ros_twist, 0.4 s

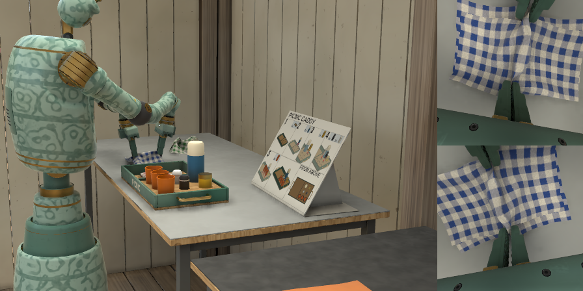R 439 109 51, -20 5 -98, -1 100 5, 6. L 330 106 50, 20 4 -98, 2 -100 -4, 2. Base. Camera -256 -2318 556, 36 91 -19, 93 -37 0

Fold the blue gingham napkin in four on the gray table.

right_twist: {linear: {x: 0.000, y: 0.004, z: 0.036}, angular: {x: 0.04, y: 0.00, z: 0.01}}
right_gripper: {position: 0.008}
left_twist: {linear: {x: 0.000, y: 0.005, z: 0.036}, angular: {x: 0.05, y: -0.01, z: 0.02}}
left_gripper: {position: 0.001}
cmd_vel: {linear: {x: 0.000, y: 0.000}, angular: {z: 0.000}}
